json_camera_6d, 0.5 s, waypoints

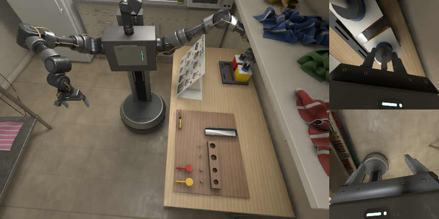R -518 -26 953, -2 55 84, -100 3 -4, 110. L 608 -321 1186, -2 55 84, 65 65 -41, 44. Base. Camera 949, 2 -55 -84
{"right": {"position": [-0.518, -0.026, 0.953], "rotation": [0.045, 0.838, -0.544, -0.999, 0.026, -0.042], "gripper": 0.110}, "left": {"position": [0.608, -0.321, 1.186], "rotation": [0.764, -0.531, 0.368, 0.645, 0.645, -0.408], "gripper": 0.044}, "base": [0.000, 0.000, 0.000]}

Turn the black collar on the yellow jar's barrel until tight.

{"right": {"position": [-0.518, -0.026, 0.953], "rotation": [0.045, 0.838, -0.543, -0.999, 0.027, -0.041], "gripper": 0.110}, "left": {"position": [0.609, -0.321, 1.186], "rotation": [0.853, 0.445, -0.273, -0.522, 0.708, -0.475], "gripper": 0.034}, "base": [0.000, 0.000, 0.000]}
